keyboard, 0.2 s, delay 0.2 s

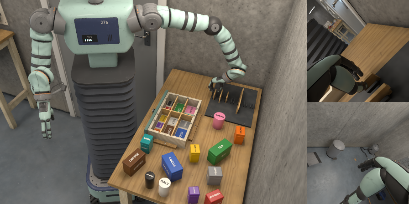R -407 871 794, 0 100 0, 8 0 -100, 81, tips 13 -10 103, 18 89 104, 3 90 105. L 365 1081 1280, 0 100 -1, 93 0 -37, 14, tips 13 -26 105, 17 -52 105, 3 -52 105. Base. Camera 1136, 0 68 74, 100 -1 0

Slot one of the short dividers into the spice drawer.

L> d1 f2 s1
